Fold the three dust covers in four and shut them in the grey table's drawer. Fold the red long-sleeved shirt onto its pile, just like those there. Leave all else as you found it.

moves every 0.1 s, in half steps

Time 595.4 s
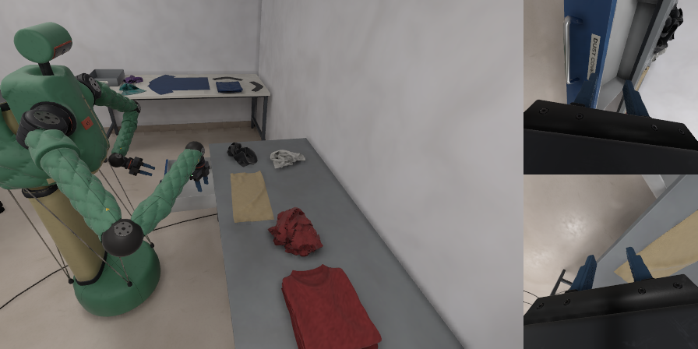C536 R438714511510599503536494593051e399669389 L339755596585548520547412511044e274695704

R499492499 Le504488498
L499498499
hold
hold
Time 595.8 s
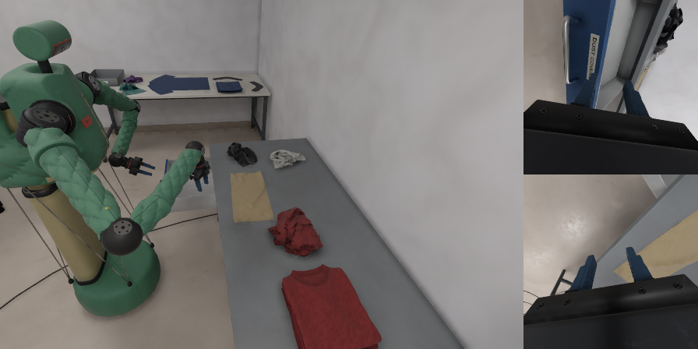C536 R438714511510599503536494593051e399668389 L339755596585548520547412511044e274693704

R510498507500498500500 L516494503496498504500
R526502516500494500500 L537494509491494510503
R548508527499490501500 L563490516487492518500
R563512532499488501503 L578490518483490522500e548472516
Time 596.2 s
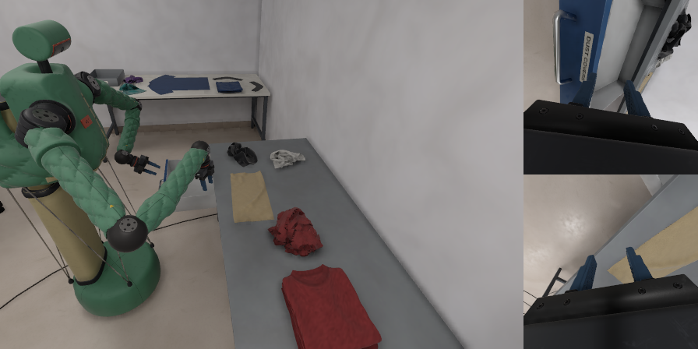C536 R445715515509600503531495595051e401669393 L348754599580557520554418518047e277691705

R567512536499488501500 L586488521480488525500
R567510536499486501500 L587488519479488527500
R566508537499486501500 L585486519480488528500
R567508536499486501500e536500559 L583484518480488528504
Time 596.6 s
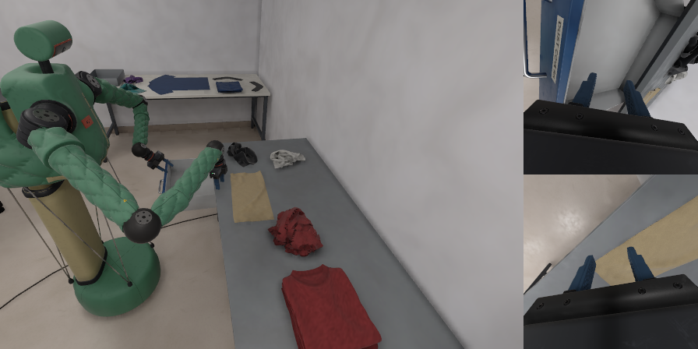C536 R459718523506600502522496597054e408670403 L366753603566573517566433534047e287685708

R566510535499486501500e534500558 L575484516480488525500
R567510536500486500503e535500563 L569480513480486525500
R566512537500488500500e532504563 L553476510484482524500
R567510536500488500500 L544470505486478522504
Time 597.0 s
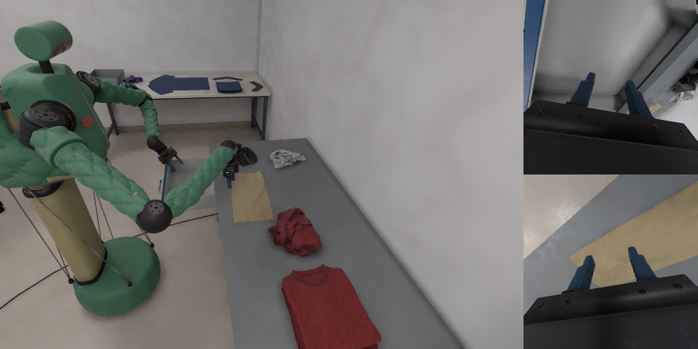C536 R474721531505600502513497599057e414670414 L380749605550585513571450550055e296681709

R569510534499486501500 L536470502487476523500e552492493
R567508533499486501500 L531468501487476523500e552490493
R566510535499486501500 L528466501488476522500
R567510536500486500504 L528466498488476522504
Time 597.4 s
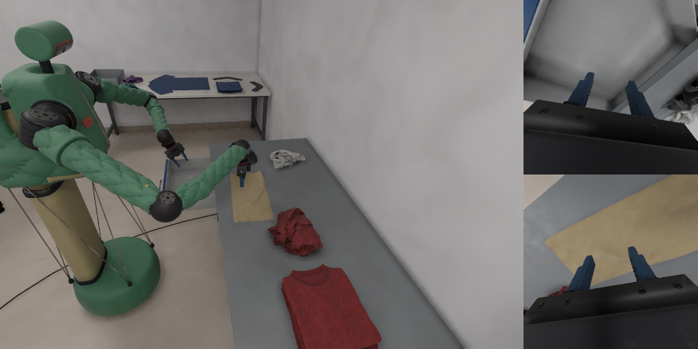C536 R488724538502600501503499600057e420669427 L387743606534593512568467566059e305679708

R567510536500488500500 L528466498487476521500
R567510533500488500505 L527466500486476522500
R566510535499486501500 L527466500488476522500
R566510535497486500500e525486592 L530466497488476522504
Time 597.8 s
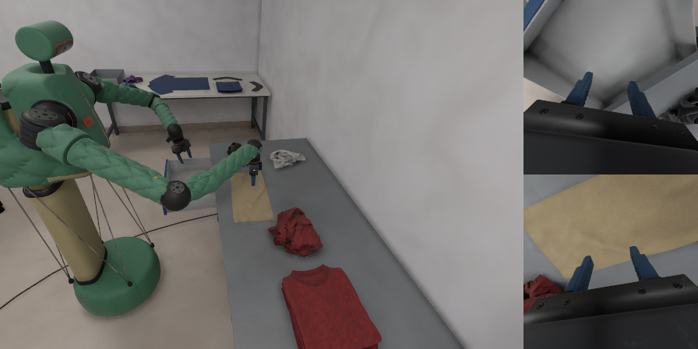C536 R502727546501600501493499600062e425669441 L393736606517598508559484579063e312678706

R567510536499486499500e524484596 L530466497488476522500
R564510533500488500500e518488597 L527466497487478521500
R554506527500490500503e515490588 L521472497490482518500
R536504519500492500500 L517476499494486513500
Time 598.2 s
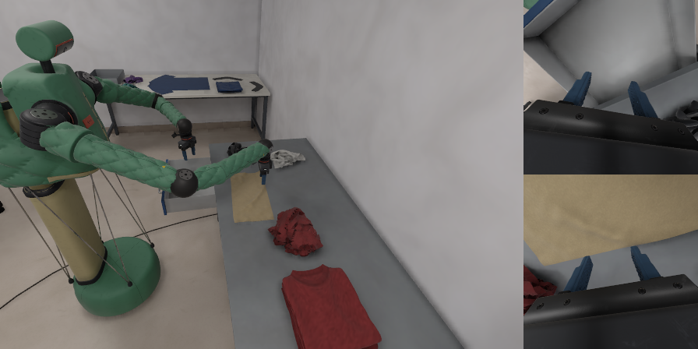C536 R515730552500600500485500599065e429665457 L398731606503600501548498587063e318678704

R517500508 L507486498496492507500
R504496501 L501492496
hold
hold
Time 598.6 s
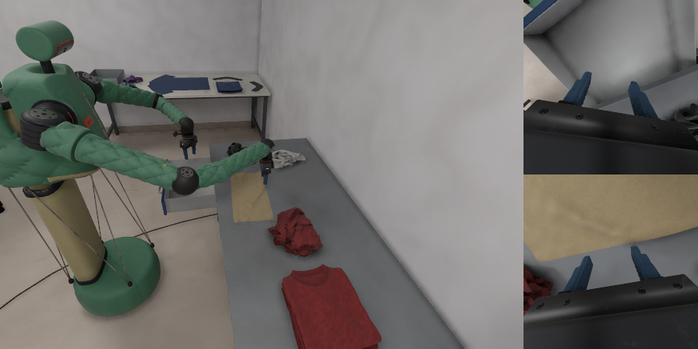C536 R516730553500600500484500599065e429665460 L399730606501600500546500589063e319678704

R499502499 L516498488500496500500
R499506499 L537500477500490500500
R500512497 L562500461500486500500
R500514497 L577502453500482500500
